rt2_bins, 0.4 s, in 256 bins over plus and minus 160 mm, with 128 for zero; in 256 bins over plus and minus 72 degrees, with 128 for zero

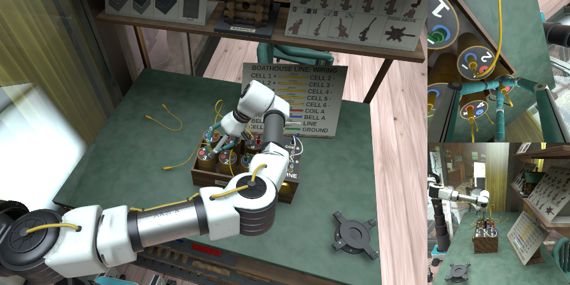R 505 -409 171, -9 45 -89, -28 84 46, 9, tips 0 -6 197, 10 8 200, -10 9 201. Base. Camera -84 -555 992, 60 14 -78, 19 -98 -3

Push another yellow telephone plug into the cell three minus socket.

0 128 128 156 112 125 129 233 128 125 128 131 130 128 125 130 128 128 128 128
